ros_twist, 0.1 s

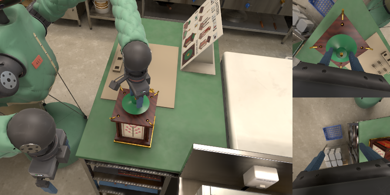R 492 -627 276, 0 0 -100, 0 100 0, 110. L 674 -338 230, 0 0 -100, -48 88 0, 51. Base. Camera 718 -836 896, -1 61 -80, 100 7 4

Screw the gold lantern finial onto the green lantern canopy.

right_twist: {linear: {x: 0.000, y: 0.000, z: 0.000}, angular: {x: 0.00, y: 0.00, z: 0.00}}
right_gripper: {position: 0.110}
left_twist: {linear: {x: -0.001, y: 0.001, z: 0.070}, angular: {x: 0.00, y: 0.00, z: 0.00}}
left_gripper: {position: 0.051}
cmd_vel: {linear: {x: 0.000, y: 0.000}, angular: {z: 0.00}}
